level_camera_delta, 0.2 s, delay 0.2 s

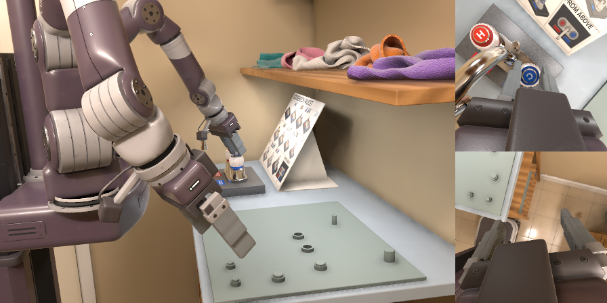R -22 236 578, 47 83 29, 53 -1 -85, 94. L 13 292 1382, 41 85 33, 62 0 -78, 32. Base. Camera 423, -1 21 98, 100 6 0

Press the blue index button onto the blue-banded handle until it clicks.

R500500500500500500500 L486452476 B500500500
